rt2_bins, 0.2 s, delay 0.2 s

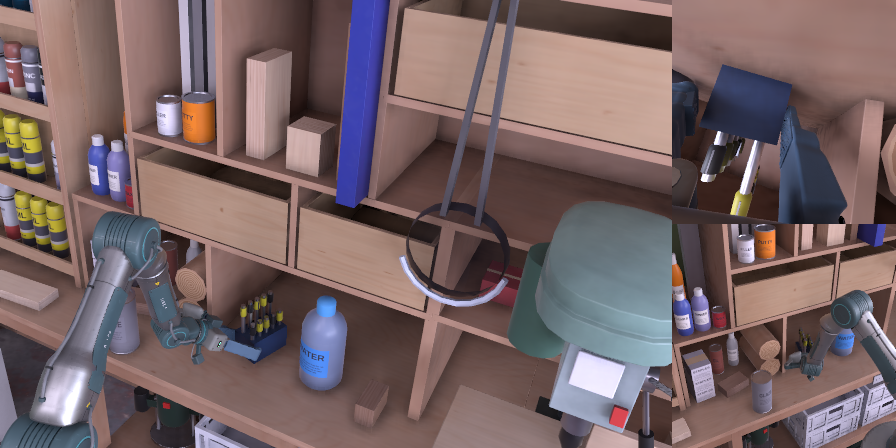R 468 503 41, 76 36 -54, -43 90 0, 90. Camera 184 -864 1204, 32 81 -49, 94 -33 8

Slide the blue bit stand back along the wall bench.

0 128 128 128 129 129 128 128
